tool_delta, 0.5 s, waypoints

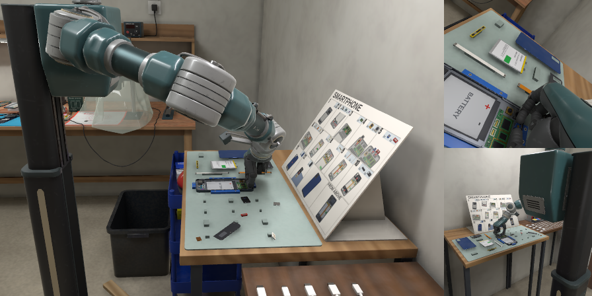R 89 450 955, -5 100 1, -3 -2 100, 2, tips 17 34 106, 19 57 107, 7 45 64, -10 42 58, -22 42 52. Base. Camera 1306, 1 33 94, 100 -2 0

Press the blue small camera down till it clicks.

R501479479511506501536t497477508i496527508m500499509r501498507l501497506 B500500500
